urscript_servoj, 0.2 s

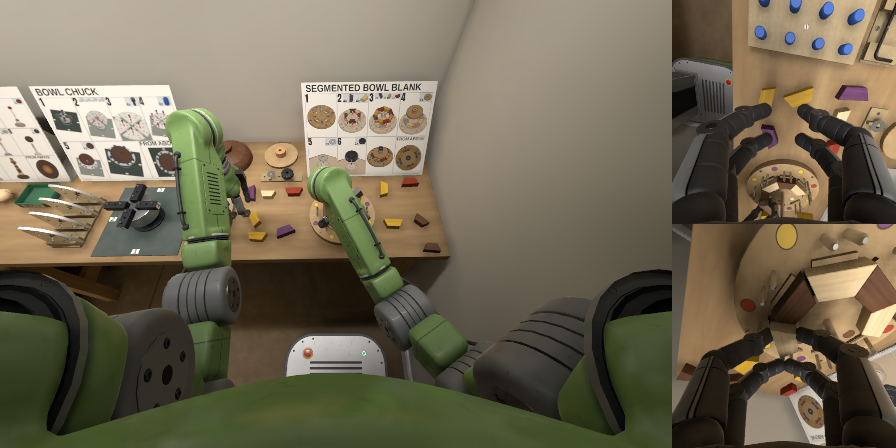R joints -31 -7 48 74 101 140 110, 497 -61 58, 26 -30 -92, 79 61 2, 19, tips 18 -16 146, 18 19 146, -18 6 142, -18 -6 143. L joints 10 -20 92 44 115 154 -66, 483 266 135, 0 0 -100, 99 16 0, 26, tips 18 21 146, 18 -21 146, -18 -20 146, -18 21 147. Torso joints 678. Base. Head 0 60. Camera 99 1 708, 49 0 -87, 0 -100 0
servoj([-0.5434, -0.1214, 0.8338, 1.2950, 1.7709, 2.4475, 1.9233]) # right
rq_move(217) # right
set_thumb([0.018, -0.016, 0.146]) # right
set_index([0.018, 0.019, 0.146]) # right
set_middle([-0.018, 0.006, 0.142]) # right
set_ring([-0.018, -0.006, 0.143]) # right
servoj([0.1692, -0.3425, 1.6001, 0.7592, 1.9996, 2.6957, -1.1564]) # left
rq_move(202) # left
set_thumb([0.018, 0.021, 0.146]) # left
set_index([0.018, -0.021, 0.146]) # left
set_middle([-0.018, -0.020, 0.146]) # left
set_ring([-0.018, 0.021, 0.147]) # left
set_torso([0.678])
set_base([0.000, 0.000, 0.0000])
set_head([-0.0001, 1.0515])

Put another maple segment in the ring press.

servoj([-0.5455, -0.1180, 0.8055, 1.3057, 1.7918, 2.4224, 1.9501]) # right
rq_move(246) # right
set_thumb([0.018, -0.004, 0.142]) # right
set_index([0.018, 0.002, 0.139]) # right
set_middle([-0.018, 0.001, 0.140]) # right
set_ring([-0.018, -0.001, 0.140]) # right
set_ring([-0.018, 0.021, 0.146]) # left
